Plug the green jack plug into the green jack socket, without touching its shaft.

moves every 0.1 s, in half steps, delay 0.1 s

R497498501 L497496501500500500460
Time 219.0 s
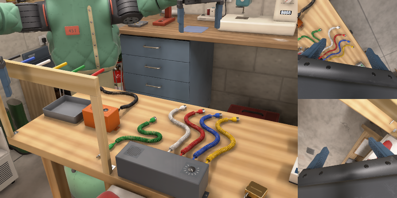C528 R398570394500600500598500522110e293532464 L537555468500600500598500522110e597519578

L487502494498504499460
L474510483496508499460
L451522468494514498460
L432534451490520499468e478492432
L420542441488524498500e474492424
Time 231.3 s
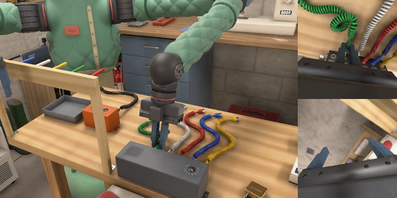C528 R397570393500600500598500522110e293532464 L500618402487596476588500453012e573541521

L494496494
L494496494
L494496492
L495496494
hold
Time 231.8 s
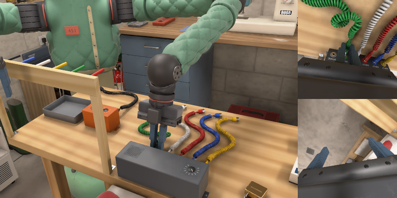C528 R398570393500600500598500522110e293532464 L499618399487596476588500453012e572541519

hold
L495496494
L492496487
L488496484
L489496482
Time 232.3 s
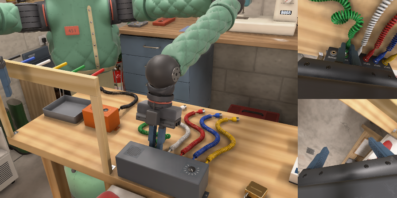C528 R398570394500600500598500522110e293532464 L498618397487596477588500453012e570541517

L487498481
L486498477
L489498482
L491496489
hold
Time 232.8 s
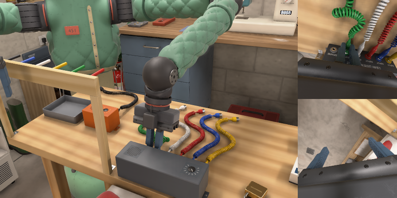C528 R398570394500600500598500522110e293532464 L496618395487597477588500452012e568542515

hold
hold
L495496496
L498496499
L499496502e494502494
Le492506491
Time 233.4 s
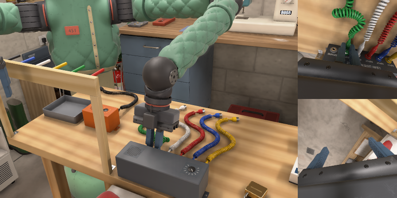C528 R397570393500600500598500522110e293532464 L496619395487596477588500452012e568541515

R499496504 L497496501
hold
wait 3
L499496504
hold
R501496503 L500496506
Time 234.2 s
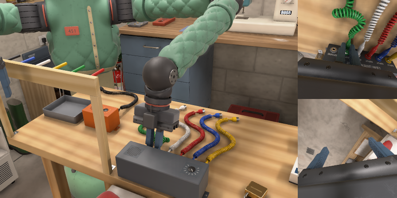C528 R397570393500600500598500522110e292532464 L496619395487596476588500453012e568541516

hold
hold
hold
L501496504
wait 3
L501496504500500500512
hold
hold
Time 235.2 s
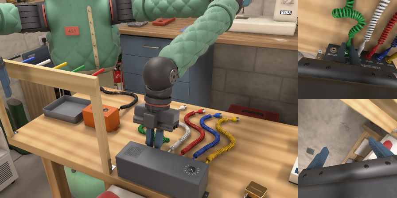C528 R397570393500600500598500522110e293532464 L496619395487596476588500453013e568541516

hold
L501492503
L503478505
L505456512
L511432525
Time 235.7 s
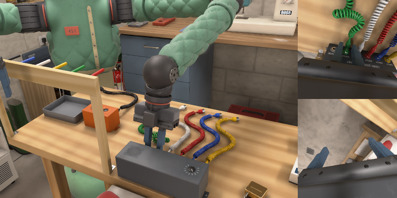C528 R397570393500600500598500522110e293532464 L497616396487596476588500453024e569539517

L516420536
L522420543e517474526
L520436542e514476523
L515452532
L510470520
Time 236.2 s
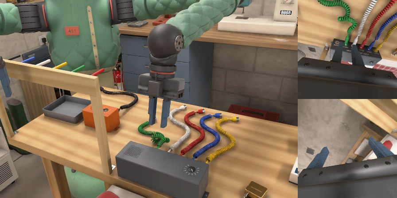C528 R397570394500600500598500522110e293532464 L501598405487596476588500453024e576531526

R499498502 L505488510
hold
hold
hold
hold
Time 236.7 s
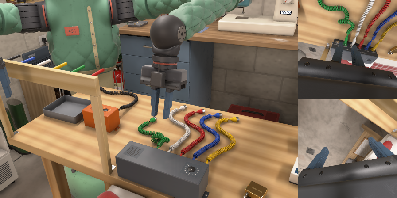C528 R397570393500600500598500522110e293532464 L502596406487596476588500453024e576531528

hold
hold
R499498502
hold
hold
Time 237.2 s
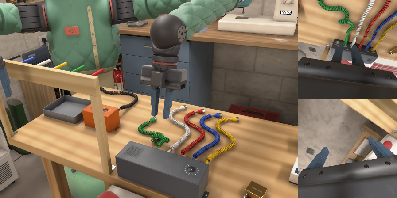C528 R397570393500600500598500522110e293532464 L502596406487596476588500453024e576531527

hold
hold
hold
hold
hold
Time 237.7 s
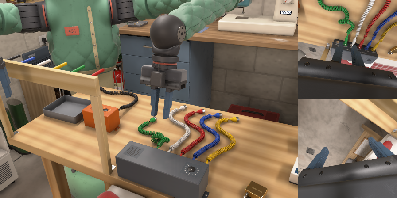C528 R397570393500600500598500522110e293532464 L502596406487596476588500453024e576531527

done
